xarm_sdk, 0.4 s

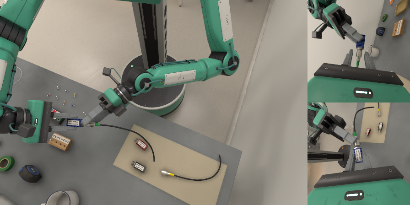R 670 -47 246, -32 53 -79, 94 11 -31, 24. L 655 5 241, 79 -61 -12, -18 -4 -98, 36. Base. Camera 769 273 766, -38 -15 -91, -22 97 -7
right.set_servo_cartesian([669.9, -46.6, 246.1, -158.2, -32.2, 84.4])
right.set_gripper_position(187)
left.set_servo_cartesian([655.4, 5.0, 240.7, -97.0, -8.0, -126.6])
left.set_gripper_position(278)
base.move(0.0, 0.0, 0.0)

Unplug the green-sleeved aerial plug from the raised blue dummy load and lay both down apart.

right.set_servo_cartesian([669.8, -46.8, 246.5, -158.2, -32.3, 84.3])
right.set_gripper_position(0)
left.set_servo_cartesian([655.3, 4.4, 240.8, -97.1, -8.1, -126.6])
left.set_gripper_position(0)
base.move(0.1, 0.0, 0.0)
